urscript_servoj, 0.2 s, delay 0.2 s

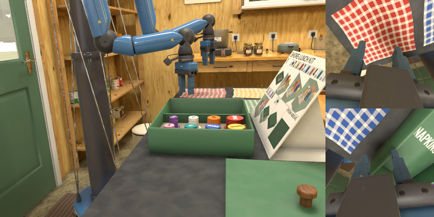R joints -29 2 94 0 -97 -31, 403 -36 111, 0 0 -100, 86 -50 0, 45. L joints 31 2 107 0 -109 -53, 391 400 180, 0 0 -100, -38 -93 0, 54. Torso joints 831. Base. Camera 775 -1130 357, -39 88 -27, 92 39 -5
servoj([-0.5079, 0.0388, 1.6476, -0.0001, -1.6912, -0.5345]) # right
rq_move(133) # right
servoj([0.5342, 0.0321, 1.8723, -0.0018, -1.9026, -0.9194]) # left
rq_move(109) # left
set_torso([0.831])
set_base([0.000, 0.000, 0.0000])

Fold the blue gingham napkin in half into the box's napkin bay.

servoj([-0.5409, 0.0704, 1.6025, -0.0018, -1.6785, -0.6346]) # right
servoj([0.4001, -0.0340, 1.8737, -0.0030, -1.8375, -1.0754]) # left
rq_move(131) # left
set_base([0.000, 0.000, 0.0002])
